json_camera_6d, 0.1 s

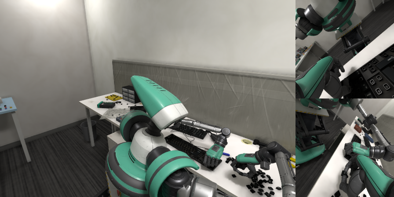R 466 380 765, 2 94 34, -66 -24 71, 3, tips 17 33 106, 19 58 108, 6 44 65, -10 42 57, -22 41 52. L 360 399 908, -9 97 24, 77 -9 63, 10, tips 18 -29 107, 18 -64 108, 6 -44 74, -10 -40 65, -21 -39 59. Base. Camera 702, -1 -94 -33
{"right": {"position": [0.466, 0.380, 0.765], "rotation": [-0.751, 0.236, -0.617, -0.661, -0.241, 0.711], "gripper": 0.003, "thumb": [0.017, 0.033, 0.106], "index": [0.019, 0.058, 0.108], "middle": [0.006, 0.044, 0.065], "ring": [-0.010, 0.042, 0.057], "little": [-0.022, 0.041, 0.052]}, "left": {"position": [0.360, 0.399, 0.908], "rotation": [-0.628, -0.245, 0.739, 0.773, -0.087, 0.628], "gripper": 0.010, "thumb": [0.018, -0.029, 0.107], "index": [0.018, -0.064, 0.108], "middle": [0.006, -0.044, 0.074], "ring": [-0.010, -0.040, 0.065], "little": [-0.021, -0.039, 0.059]}, "base": [0.000, 0.000, 0.000]}

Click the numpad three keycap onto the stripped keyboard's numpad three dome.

{"right": {"position": [0.466, 0.379, 0.765], "rotation": [-0.751, 0.236, -0.617, -0.661, -0.241, 0.711], "gripper": 0.000, "thumb": [0.017, 0.035, 0.104], "index": [0.019, 0.055, 0.105], "middle": [0.006, 0.045, 0.065], "ring": [-0.010, 0.042, 0.057], "little": [-0.021, 0.040, 0.053]}, "left": {"position": [0.370, 0.393, 0.914], "rotation": [-0.629, -0.246, 0.738, 0.772, -0.083, 0.630], "gripper": 0.011, "thumb": [0.018, -0.028, 0.108], "index": [0.017, -0.064, 0.108], "middle": [0.006, -0.044, 0.074], "ring": [-0.010, -0.040, 0.065], "little": [-0.021, -0.039, 0.059]}, "base": [0.000, 0.000, 0.000]}
